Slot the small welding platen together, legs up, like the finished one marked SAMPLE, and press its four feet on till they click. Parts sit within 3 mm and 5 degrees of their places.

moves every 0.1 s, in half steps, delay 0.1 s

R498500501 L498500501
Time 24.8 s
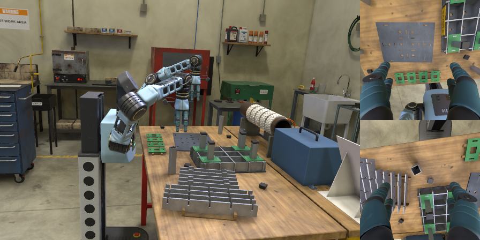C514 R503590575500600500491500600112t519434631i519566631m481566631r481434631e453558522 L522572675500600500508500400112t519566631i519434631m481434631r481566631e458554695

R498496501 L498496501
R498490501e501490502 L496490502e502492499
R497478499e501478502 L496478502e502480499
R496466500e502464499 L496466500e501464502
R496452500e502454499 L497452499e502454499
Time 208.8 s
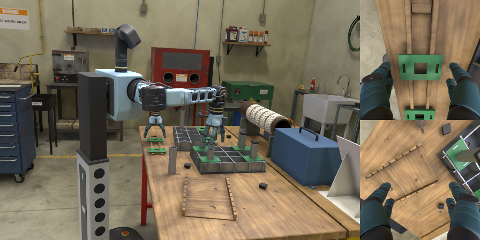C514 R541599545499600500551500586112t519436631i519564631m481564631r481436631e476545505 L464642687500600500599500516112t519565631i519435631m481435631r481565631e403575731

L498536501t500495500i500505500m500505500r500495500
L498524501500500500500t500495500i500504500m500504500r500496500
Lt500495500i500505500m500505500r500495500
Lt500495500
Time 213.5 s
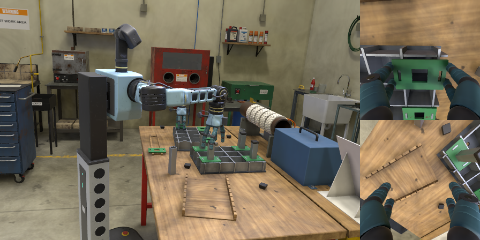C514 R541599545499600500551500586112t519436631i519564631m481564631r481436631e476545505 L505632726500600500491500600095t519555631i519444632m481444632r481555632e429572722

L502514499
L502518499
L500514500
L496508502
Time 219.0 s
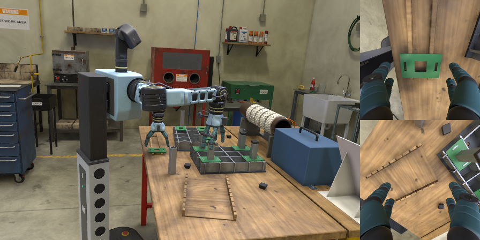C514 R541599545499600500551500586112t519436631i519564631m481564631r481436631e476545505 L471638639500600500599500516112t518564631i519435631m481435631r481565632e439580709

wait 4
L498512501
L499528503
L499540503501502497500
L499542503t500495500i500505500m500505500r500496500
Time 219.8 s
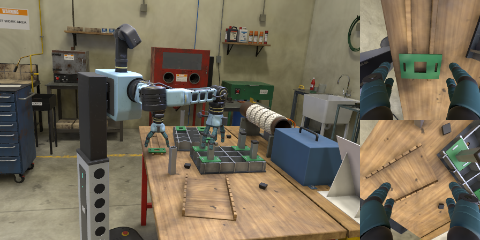C514 R541599545499600500551500586112t519436631i519564631m481564631r481436631e476545505 L472640640500600500599500516112t518564631i519435631m481435631r481565632e439581709

L496540502
L496534502t500495500
L496524502t500495500i500504500m500504500r500497500
Lt500495500i500504500m500504500r500496500
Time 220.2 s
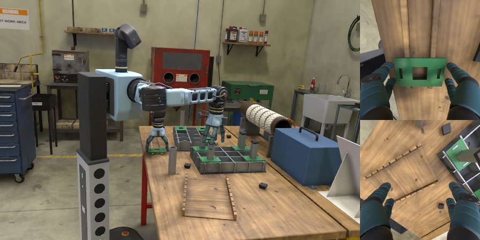C514 R541599545499600500551500586112t519436631i519564631m481564631r481436631e476545505 L472647640500600500599499515103t518559631i519439631m481440631r481561632e438584708

Lt500495500i500504500m500504500
Lt500501500i500499500m500499500r500497499
Lt500499500i500501500m500501500r500501499
Lt500486502i500520503m500520503r500483503
Lt500472501i500540500m500540500r500463501
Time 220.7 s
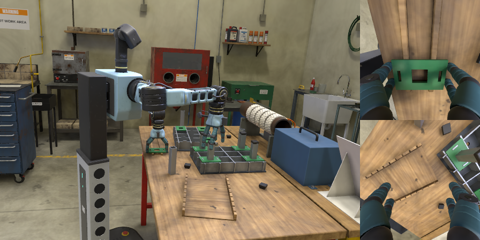C514 R541599545499600500551500586112t519436631i519564631m481564631r481436631e476545505 L472648640501600500599499515101t518557631i519441631m481441631r481558631e438584708

Lt500463498i500554494m500554494r500447495
Li500553494
L497496499r500449495
L498480501500498500500
L501462502500496500500
L511438508500486500500
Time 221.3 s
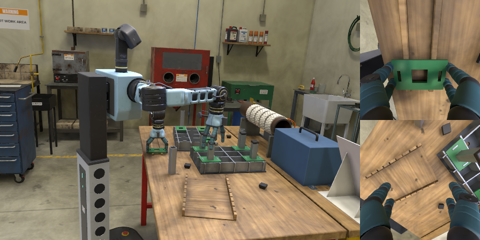C514 R541599545499600500551500586112t519436631i519564631m481564631r481436631e476545505 L472647640501600500599499515095t518555631i519443632m481444631r481555632e438584708

L521422516500474500500
L532418525500462500500
L538422528500456500500
L543432530500450500500
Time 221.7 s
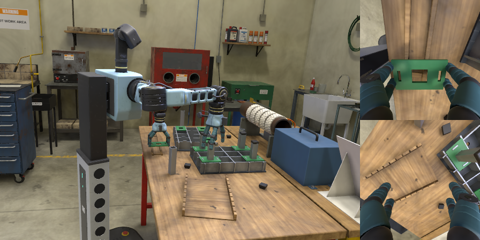C514 R541599545499600500551500586112t519436631i519564631m481564631r481436631e476545505 L475635642501600500595499530095t518555631i519443632m481444631r481555632e439579710

L546440531500450500500
L546454531500448500500
L544468532500450500500
L544482532499448498500
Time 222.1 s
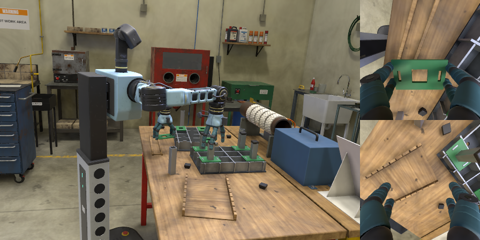C514 R541599545499600500551500586112t519436631i519564631m481564631r481436631e476545505 L482627647500600500585500552095t518555631i519443632m481444631r481555632e440577711

L544490532499448498500
L544494532501448497500
L544496532502448499500
L544498532502450499500
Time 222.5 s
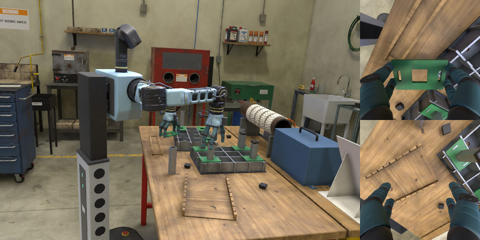C514 R541599545500600500551500586112t519436631i519564631m481564631r481436631e476545505 L490625652500600500567500575095t518555631i519443632m481444631r481555632e440576710

L544498532500448500500
L544498532499450498500
L543496530499450498500
L542498533501450497500
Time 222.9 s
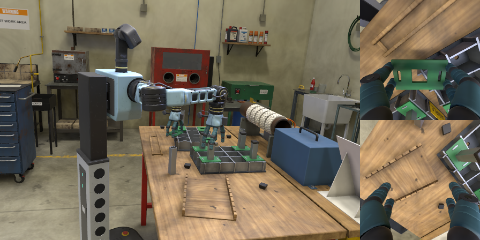C514 R541599545499600500551500586112t519436631i519564631m481564631r481436631e476545505 L498625657500600500543500590095t518555631i519443632m481444631r481555632e442576709

L544498532501448497500
L544500532501448497500
L543504530502450499500
L535518527500456500500
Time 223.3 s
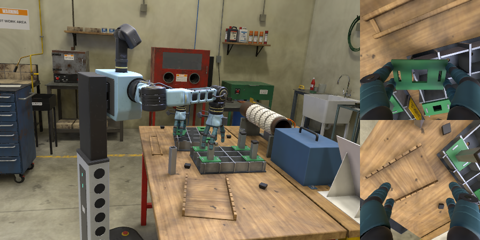C514 R541599545500600500551500586112t519436631i519564631m481564631r481436631e476545505 L505625662500600500515500599095t518555631i519443632m481444631r481555632e443576707

L528530522499466498500
L518538514499478498500
L509536509501488497500
L502524504t500464499r500451495
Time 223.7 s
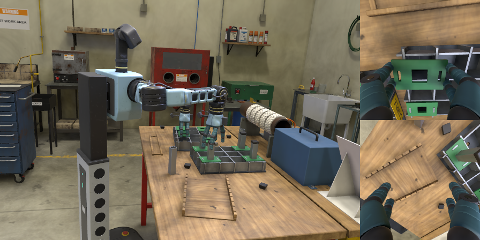C514 R541599545499600500551500586112t519436631i519564631m481564631r481436631e476545505 L511629666500600500494500600095t518555631i519443632m481444631r481555632e444577705

hold
hold
hold
hold
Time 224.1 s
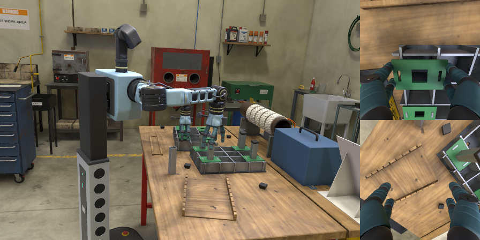C514 R541599545499600500551500586112t519436631i519564631m481564631r481436631e476545505 L511632666501600501492499600095t518555631i519443632m481444631r481555632e444578704

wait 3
L496506500
L497514499498500501500
L497518499
L497514499
L496508502
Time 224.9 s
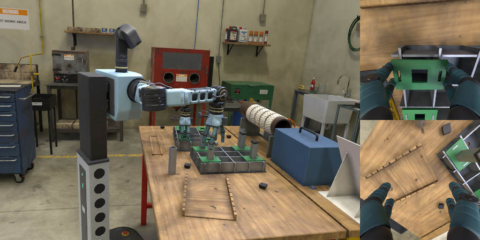C514 R541599545499600500551500586112t519436631i519564631m481564631r481436631e476545505 L511634666500600500492500600095t518555631i519443632m481444631r481555632e444579704

hold
L495500504
L496498506
hold
